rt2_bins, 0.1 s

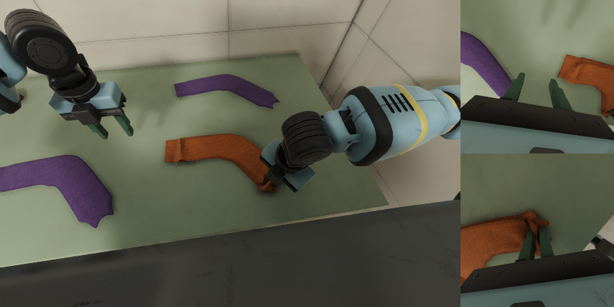R 376 -156 815, 9 4 -100, -83 -56 -9, 11. L 508 223 924, 0 -1 -100, 1 -100 1, 50. Base. Head -8 58. Camera 187 -10 1282, 52 -7 -85, -14 -99 0

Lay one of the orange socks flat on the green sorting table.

0 128 129 127 128 128 128 236 128 128 128 128 128 128 140 128 128 128 128 128
